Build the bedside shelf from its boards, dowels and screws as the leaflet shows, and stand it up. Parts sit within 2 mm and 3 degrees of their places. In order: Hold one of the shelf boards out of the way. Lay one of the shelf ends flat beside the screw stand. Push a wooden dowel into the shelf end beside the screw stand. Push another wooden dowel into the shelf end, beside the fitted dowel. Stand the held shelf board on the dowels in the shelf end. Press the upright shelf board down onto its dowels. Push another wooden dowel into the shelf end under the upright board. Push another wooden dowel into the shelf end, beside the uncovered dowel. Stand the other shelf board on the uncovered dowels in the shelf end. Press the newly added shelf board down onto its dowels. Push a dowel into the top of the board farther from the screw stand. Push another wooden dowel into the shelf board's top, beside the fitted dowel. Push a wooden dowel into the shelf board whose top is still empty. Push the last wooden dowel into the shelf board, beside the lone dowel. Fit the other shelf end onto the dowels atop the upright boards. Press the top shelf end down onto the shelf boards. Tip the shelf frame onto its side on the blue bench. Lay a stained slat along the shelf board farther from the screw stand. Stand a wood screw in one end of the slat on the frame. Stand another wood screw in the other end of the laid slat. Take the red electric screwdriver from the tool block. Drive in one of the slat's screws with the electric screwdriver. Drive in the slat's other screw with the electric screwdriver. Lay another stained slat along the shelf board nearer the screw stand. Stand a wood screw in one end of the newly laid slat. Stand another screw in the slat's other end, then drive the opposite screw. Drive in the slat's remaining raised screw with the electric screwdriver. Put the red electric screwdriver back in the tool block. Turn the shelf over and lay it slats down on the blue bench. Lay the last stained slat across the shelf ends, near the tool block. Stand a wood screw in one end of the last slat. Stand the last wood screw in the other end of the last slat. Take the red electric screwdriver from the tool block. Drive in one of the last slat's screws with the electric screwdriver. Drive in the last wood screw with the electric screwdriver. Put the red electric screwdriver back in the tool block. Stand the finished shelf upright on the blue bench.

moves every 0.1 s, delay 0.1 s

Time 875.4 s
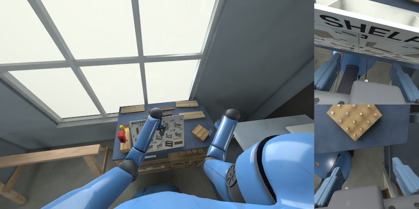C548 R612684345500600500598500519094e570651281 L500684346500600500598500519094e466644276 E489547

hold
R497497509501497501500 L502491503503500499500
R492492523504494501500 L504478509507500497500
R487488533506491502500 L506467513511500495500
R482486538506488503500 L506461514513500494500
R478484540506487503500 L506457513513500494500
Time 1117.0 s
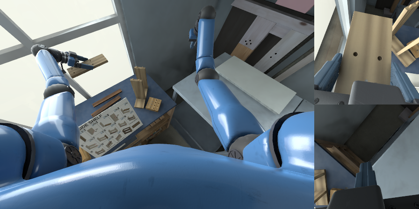C562 R562618429500593537600501498000e558594333 L381632402555571544562500422089e396596311 E498562

hold
hold
hold
L512493504504503499500
L521488508508507498500
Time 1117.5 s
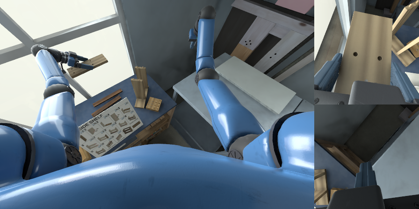C562 R562618429501593537600500498000e559595333 L382632402556570544562500421089e397597312 E498562

L526485509510509497500
L529482508512510496500
L532481507513511496500
L532479507514511496500
L533479506514511496500
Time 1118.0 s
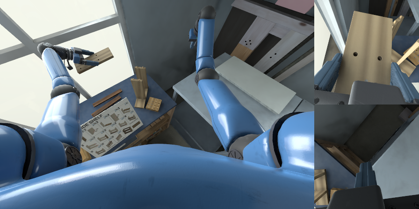C562 R562618429501593537600500498000e559595333 L396624407567558546548513414089e401599313 E498562

L533479505513511496500
L532478503514510495500
L532477501514510495500
L531477499514510495500
L530477497514510495500
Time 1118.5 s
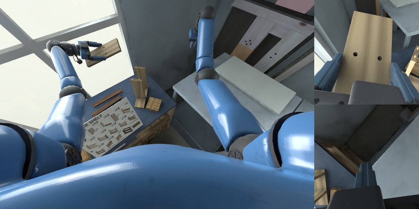C562 R562618429501593537600500498000e559595333 L414613409581539544532534412089e406603315 E498562

L530477496514510495500
L529477495515510495500
L529477493515510495500
L528477492514509494500
L527477490514509494500
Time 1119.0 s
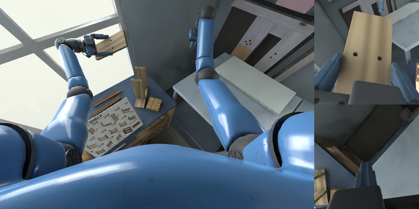C562 R562618429501593537600500498000e559595333 L431600407591520536520555419089e412605316 E498562

L525477488515509494500
L525477487515509493500
L524478486514508493500
L523478485514508493500
L522478484515508493500
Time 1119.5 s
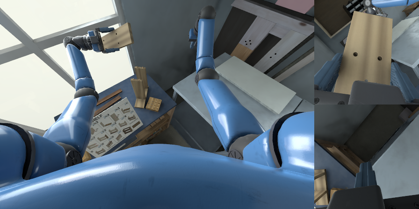C562 R562618429501593537600500498000e559595333 L445588401597500523515574434089e417609316 E498562

L520478483515508493500
L519479482514508492500
L518479480514508491500
L517479479514507491500
L516480479514507491500
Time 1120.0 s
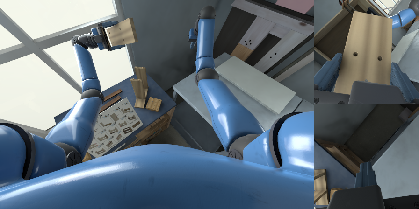C562 R562618429501593537600500498000e559595333 L456576392598482505519587455089e423612316 E498562

L514481478514507491500
L513481477513507491500
L511482477513507491500
L509484478512506490500
L507486480511505491500
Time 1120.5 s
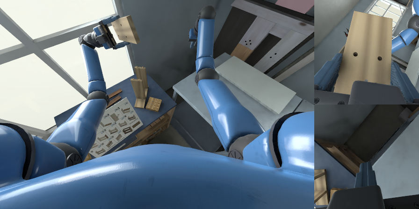C562 R562618429501593537600500498000e558595333 L464566380593467486529592476089e428615316 E498562

L506488482509505492500
L505490485507504493500
L502494491504502496500
hold
hold
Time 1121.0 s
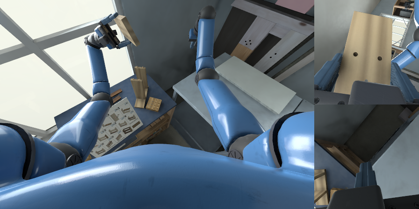C562 R562618429501593537600500498000e558595333 L467560371587458473540591487089e431617315 E498562

hold
hold
hold
L500499498
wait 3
R485493500502501505540 L500500501
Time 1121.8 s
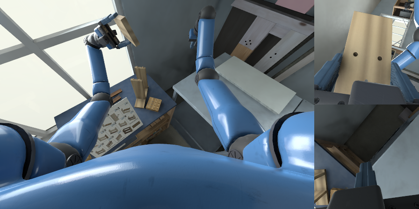C562 R562618429501593537600500498000e558595333 L467560371587458473540591487089e431617315 E498562

R470487501503502510540 L500500502
R462483501504502513540 L500499501
R457480499504502515540
R454478496503502517540
R453476494502501517540 L500499499
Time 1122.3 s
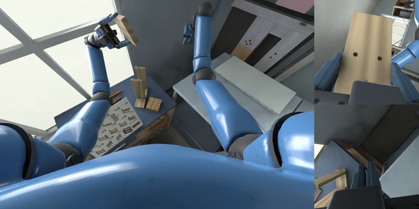C562 R546611429485589542598519495013e555595333 L467561372587458473540591487089e431616315 E498562

R453475492502500517540
R453474490501500518540
R453473487499499518537
R454472484498498518500
R456472481498498517500
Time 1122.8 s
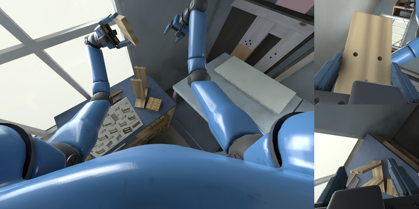C562 R520597424457579544586550494085e549596333 L467561372587458473540591487089e431616315 E498562

R457472478497498516500
R459472475496497516500
R460471473496495516500
R463472471495495515500
R465472468494494514500
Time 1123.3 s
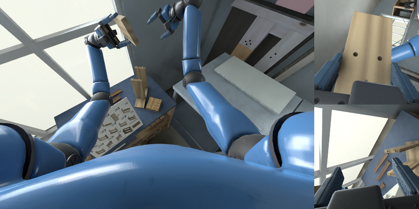C562 R496582412432564537567574494093e544598332 L467561372587458473540591487089e431616315 E498562

R467473466493493514500
R469473465493493513500
R473475466493493511500
R477477467493493510500
R481481469494493508500
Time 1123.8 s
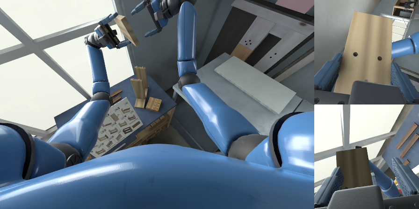C562 R478567394415549520548587490093e538599330 L467561372587458473540591487089e431616315 E498562

R486485475495494506500
R493491486497497504500
hold
hold
R501500499
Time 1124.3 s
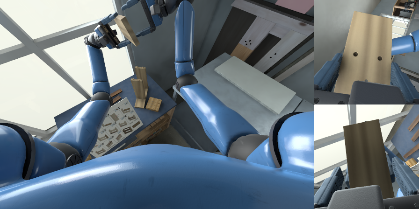C562 R472560383409541510540591487093e536599329 L467561372587458473540591487089e432616316 E498562

hold
R499500499
R495501500
R490503500499499499500
R488504500
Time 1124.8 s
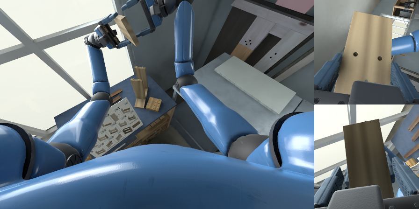C562 R470561383409541510540591487093e535599329 L467561372587458473540591487089e431616315 E498562

R490504500
R494502500
R498501499
R496501499
R492503500
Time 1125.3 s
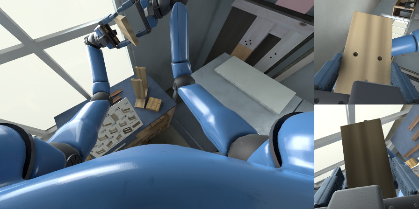C562 R467563383410542509541590486093e533599329 L467561372587458473540591487089e432616315 E498562

R490504500
R490504501
R490504501
R491504500
R495502499
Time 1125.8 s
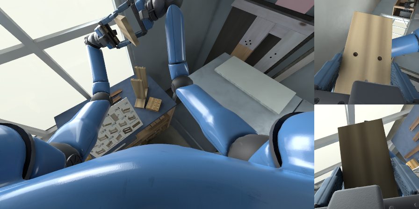C562 R461565384410542509541590487093e530600328 L467561372587458473540591487089e432616315 E498562

R499500499
hold
R501499499500500500460
R500499500500500500460
R500500500500500500460
R500500499500500500490
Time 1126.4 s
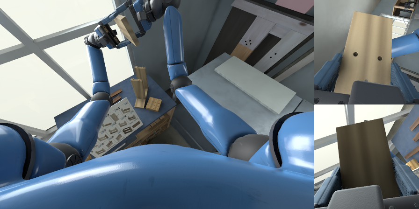C562 R460565384410542509541590486089e529600327 L467561372587458473540591487089e431616315 E498562

R500500499500500500490
R500499499500500500490
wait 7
R499499499
hold
hold
L501499499500501500514
hold
hold
hold
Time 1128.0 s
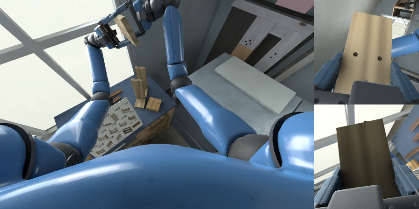C562 R460565384410542509541590486089e529600327 L467561372586458473540591487089e431616316 E498562

hold
hold
L493503502
L481509506
R500499499 L473513508
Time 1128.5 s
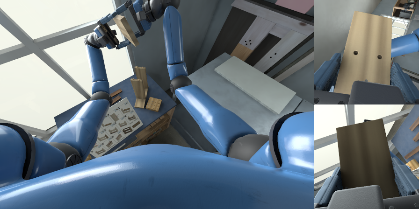C562 R460565384410542509541590487089e529600327 L464562373586458473540591487094e431616316 E498562

L470514508
L477510506
L490504502
hold
hold
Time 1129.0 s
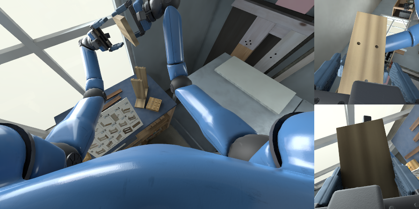C562 R460566384410542509541590487089e530600327 L454567376586457473540590487094e426611317 E498562

hold
hold
R496513507500503496500 L481489493505495502500
R491528515501506493500 L462479486510489503500
R488537518501508490500 L455475482511488504500
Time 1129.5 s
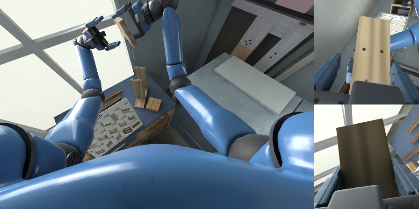C562 R459570387412545512544589485089e528600327 L448564374589461475539592494094e422611317 E498562

R489542518501509488500 L458477483510489503500
R492545517502509486500 L475485489507493502500
R495547516503508485500 L494495496
R499548515503508484500
R502547514504507484500
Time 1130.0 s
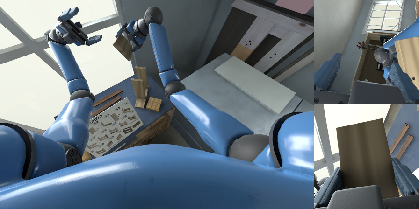C562 R454595397429565527562576481089e523604323 L435556369593467483535593510094e413609314 E498562

R502545511504506484500
R502542507504505483500
R503539505505504482500
R505537503505503483500
R507535502505502483500
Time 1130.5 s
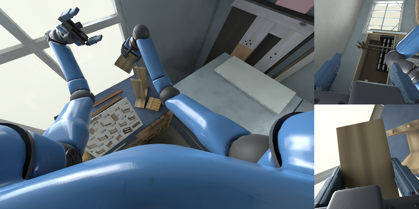C562 R455619402456581539581554479089e517608317 L435556369593467483535593510094e412609314 E498562

R509532501505502483500
R510529501505501483500
R510527500505500483500
R509524498505500483500
R508521497505499484500
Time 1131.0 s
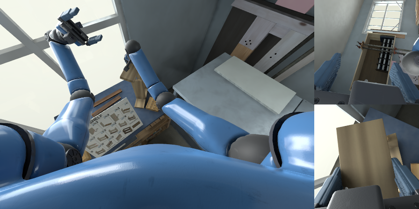C562 R460637403484586548595527482089e512611312 L435556369593467483535593510094e412609314 E498562

R507518497505499485500
R508515497505499486500
R507512497504498488500
R505508498503498491500
R503504499501499495500
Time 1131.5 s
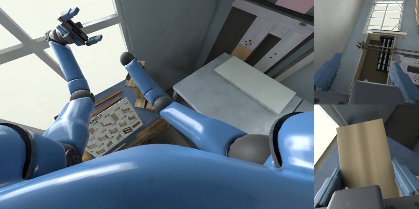C562 R464646402506583556599503486089e509614308 L435556369593467483535593510094e412609314 E498562

R501500499500500498500
hold
hold
R500504499
R501509499501500501500
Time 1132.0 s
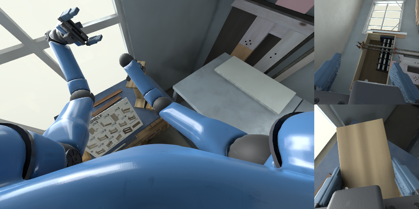C562 R465647402508582556599499487089e508614307 L435556369593467483535593510094e412609314 E498562

hold
R501501500500500500500
R500500500
R500502499
R499503499
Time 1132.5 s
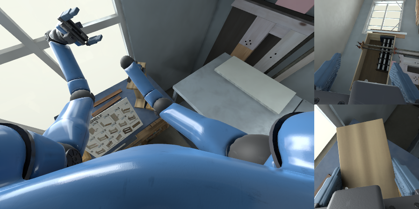C562 R465650402508582557599500486089e509615306 L435556369593467483535593510094e412609314 E498562

R500503499
R500504499
R500508500
R500511500
R500514499
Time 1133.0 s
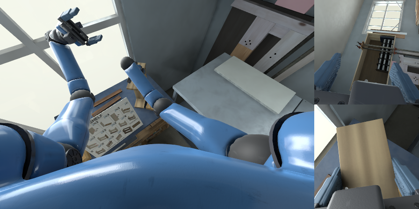C562 R464651402508582557599500487089e509616307 L435556369593467483535593510094e412609315 E498562

hold
hold
R500507499
R500501499499500500514
R500499499
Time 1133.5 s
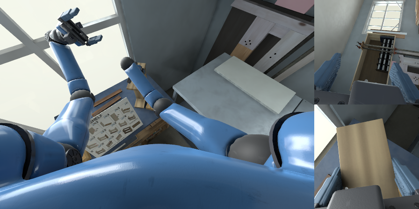C562 R464651402508581557599500487089e509616307 L435556369593467483535593510094e412609314 E498562

hold
hold
R501497498
R500491494
R499485489
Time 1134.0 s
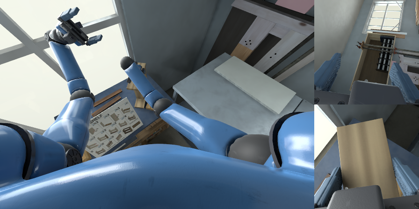C562 R465650401508582557599500486094e509616306 L435556369593467483535593510094e412609314 E498562

R499482487
R499484488
R499490493
hold
hold
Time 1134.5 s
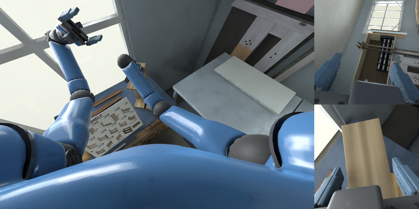C562 R464642396508582557599500487094e509618304 L435556369593467483535593510094e412609314 E498562

R500500500
hold
hold
R513491505502502501500 L506504504495500503460
R528482511504505502500 L512510508490500506460
R537478514504506503500 L517513511488501508460
